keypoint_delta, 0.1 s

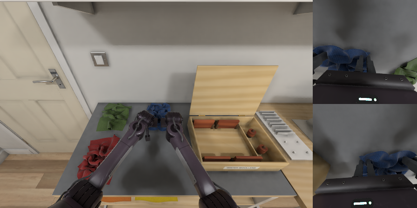R 80 647 514, 0 86 50, -100 0 0, 11. L -49 647 516, 1 86 51, -100 0 1, 9. Base. Head 0 42. Camera 1464, 0 67 74, 100 0 0

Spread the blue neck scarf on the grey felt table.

R500504499495500500504500500 L500502501505502497496502498 B500500500
